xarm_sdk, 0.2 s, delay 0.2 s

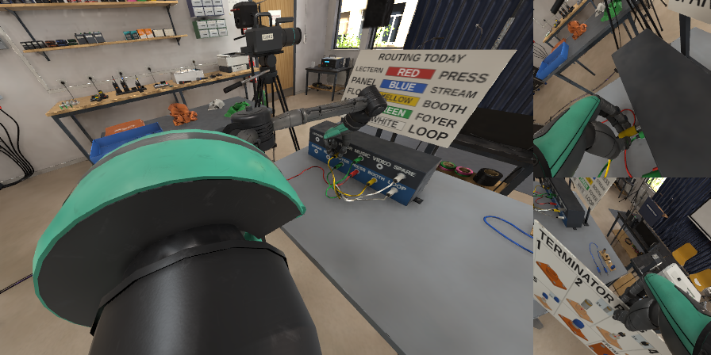R 581 -330 373, -6 0 -100, 71 70 -4, 0, tips 15 40 125, 21 53 126, 4 51 123, -13 48 122, -27 49 108. L 495 532 107, 7 -10 -99, 33 -94 12, 9, tips 13 -33 125, 24 -56 126, 6 -58 125, -10 -42 56, -22 -41 51. Base. Head 69 37. Camera 72 81 479, 23 74 -63, 93 -36 -9
right.set_servo_cartesian([581.4, -330.3, 372.6, -177.5, -2.5, 134.5])
right.set_gripper_position(0)
right.move_thumb(15.3, 40.1, 124.5)
right.move_index(20.9, 52.8, 126.1)
right.move_middle(3.6, 51.0, 122.9)
right.move_ring(-13.0, 47.5, 121.8)
right.move_little(-27.2, 49.5, 108.4)
left.set_servo_cartesian([494.9, 532.1, 106.7, 173.2, -1.9, 19.7])
left.set_gripper_position(82)
left.move_thumb(12.9, -33.1, 124.5)
left.move_index(24.2, -56.4, 125.7)
left.move_middle(6.1, -58.2, 125.4)
left.move_ring(-9.9, -42.1, 56.2)
left.move_little(-21.8, -41.5, 50.8)
base.move(0.0, 0.0, 0.0)
head.move(69.0, 37.3)

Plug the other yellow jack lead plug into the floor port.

right.set_servo_cartesian([581.8, -330.0, 373.3, -177.5, -2.5, 134.5])
right.move_thumb(14.6, 73.1, 107.6)
right.move_index(18.3, 28.6, 113.0)
right.move_middle(4.3, 45.9, 120.0)
right.move_ring(-11.6, 42.4, 119.2)
left.set_servo_cartesian([503.9, 533.4, 106.6, 173.2, -2.1, 20.2])
left.set_gripper_position(0)
left.move_thumb(17.0, -55.1, 116.1)
left.move_index(21.8, -45.6, 121.6)
left.move_middle(5.6, -49.0, 120.5)
left.move_ring(-10.4, -41.5, 56.9)
left.move_little(-21.4, -41.5, 50.7)
base.move(0.1, 0.0, 0.0)
head.move(68.9, 37.3)
